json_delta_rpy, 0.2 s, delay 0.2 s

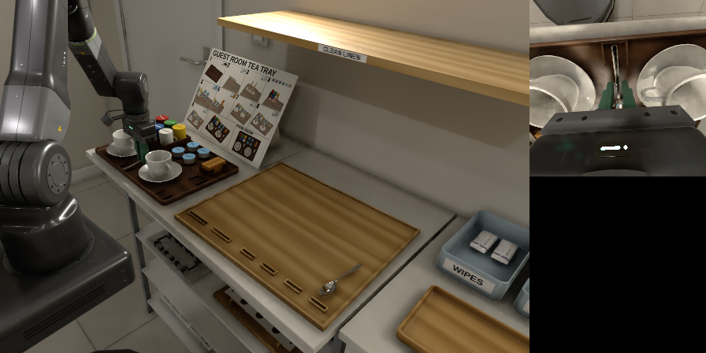R 435 231 884, -1 0 -100, 6 100 0, 14. Base. Camera -119 -700 1459, 66 54 -52, 65 -76 4

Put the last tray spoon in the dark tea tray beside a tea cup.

{"arm": {"position": {"x": 0.1, "y": -5.9, "z": 30.2}, "rotation": {"roll": -0.2, "pitch": -0.1, "yaw": -3.2}}}
